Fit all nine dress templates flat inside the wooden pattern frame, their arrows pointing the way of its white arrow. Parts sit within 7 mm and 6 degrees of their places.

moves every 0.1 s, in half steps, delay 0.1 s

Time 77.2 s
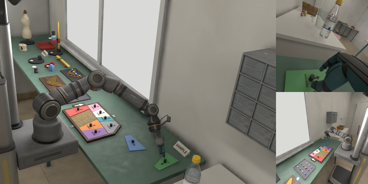C526 R554729556535594499497500400019t513518605i513561605m505537562e463653591

hold
hold
hold
hold
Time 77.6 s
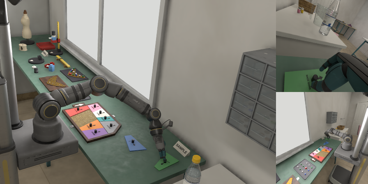C526 R555733555535594498493500400019t513518605i513561605m505537562e466658589

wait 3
R500498500
hold
hold
R504508499t500506500i500495500
R506516500498502499500
R506522500t500506500i500494500
R504520499t500505500i500494500
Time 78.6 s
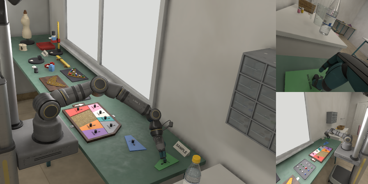C526 R555735555535594498493500400012t513522605i513557606m505537562e467659588

R503514499t500505500i501494500
Rt500505500i501494500
Rt500505500i501494500
Rt500501500i500497500
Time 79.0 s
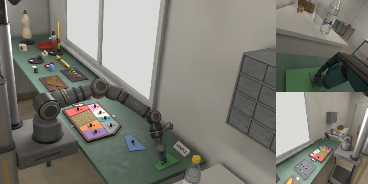C526 R556737555535594497493500400004t513527605i513551606m505537562e467662588

Rt500505498i500495498
R500498500t500509496i501491496m500499498
R500482500t501512496i502489496m500500497
R499462502500498500500
R492440512501488498500m500500497
R479430524500476500500m500500497
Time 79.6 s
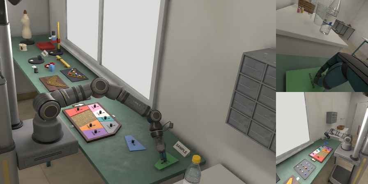C526 R556735555535594497493500400003t513528604i513550605m505537560e467660588

R461436546500458500500
R441452566500440500500
R424474586501420498500m500500498
R410488600501406498500
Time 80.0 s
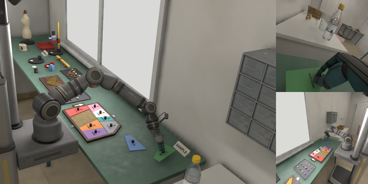C526 R551725561535593504512500401002t513528604i514550605m505537557e459648593

R399498607501400498500
R394500609500396500500m500500498
R389502607500396500500
R387502607502394501500
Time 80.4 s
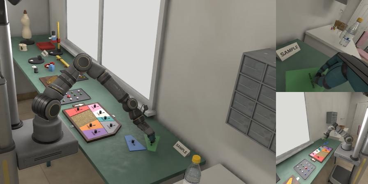C526 R536723578530593521560499420002t513528604i514550605m505537555e443633596

R381502605503394499500m500501498e446442460
R377500604503394499500e456448455
R370500601503394499500e464456456
R366500600502394501500e472460452
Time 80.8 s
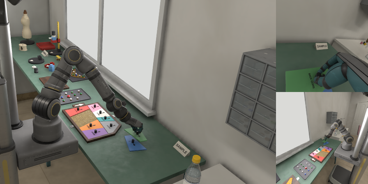C526 R517724595514593534594498466003t513528604i514550605m505538553e434623591

R361500596504396501500e480468455
R358500593504396501500e481476462
R355500589504398501500e483482471
R352500586501398503500e483488481
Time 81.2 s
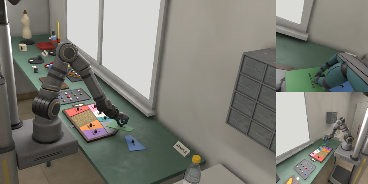C526 R495724611493592537597498523003t513528604i514550605m505538552e429617584

R350500584501400503500
R352500580501402503500
R359500576501408503500
R370502569501418503500
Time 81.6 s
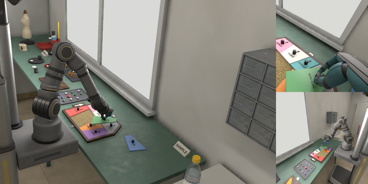C526 R470724624474592529571498571003t513528604i514550605m505538552e426615582

R391512558501430503500
R412524546501444503500
R443538531502462501500
R468544519502478501500
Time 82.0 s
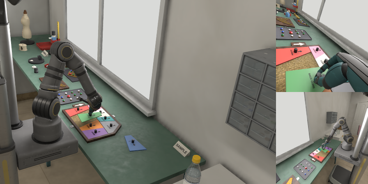C526 R451725634464592516536498593003t513528604i514550605m505538552e425617585

R487536506
hold
R500508500
Rt502511497
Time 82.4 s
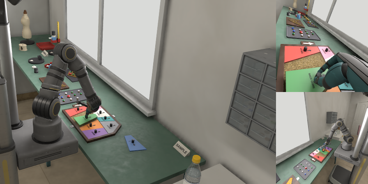C526 R446731636462592513527497596003t513528604i514550605m505538552e426620591

hold
hold
R501502498499502496500
R499506496501504492500
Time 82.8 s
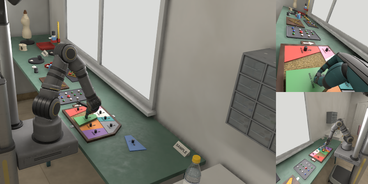C526 R446732636462592513527497596003t513528604i514550606m505538552e426621591

R499512496501504492500
R499512496e494506513
R501510496
R499504496
